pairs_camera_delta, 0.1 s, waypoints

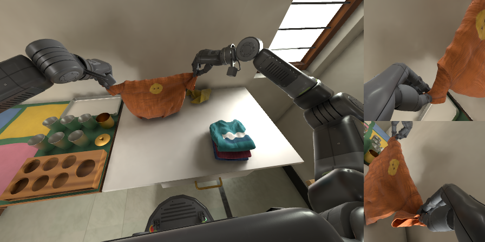R 66 -215 554, -30 30 90, -87 -48 -13, 0, tips 13 45 124, 22 51 126, 2 50 127, -12 47 122, -27 49 109. L -302 -148 495, -28 37 89, -20 88 -43, 0, tips 16 -40 125, 22 -53 126, 2 -49 125, -12 -47 122, -28 -49 110. Base. Head -8 48. Camera 1383, 1 -64 -77

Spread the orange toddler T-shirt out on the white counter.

R: position x=+3 y=-61 z=-34 rotation rx=+4.8 ry=+1.7 rz=+7.9 thumb thumb_x=+8 thumb_y=+40 thumb_z=-26 index index_x=-4 index_y=-27 index_z=-14 middle middle_x=+3 middle_y=-14 middle_z=-8 ring ring_x=+0 ring_y=+1 ring_z=+0 little little_x=+0 little_y=+1 little_z=+0 | L: position x=-7 y=-70 z=-25 rotation rx=+5.3 ry=+1.9 rz=+7.1 grip=+1 thumb thumb_x=+6 thumb_y=-46 thumb_z=-29 index index_x=-4 index_y=+29 index_z=-15 middle middle_x=+3 middle_y=+11 middle_z=-6 ring ring_x=+0 ring_y=+0 ring_z=+0 little little_x=+0 little_y=+0 little_z=+0 | base forward=+0 left=+0 turn_left=+0.0 | head pan=-0.4 tilt=-0.1
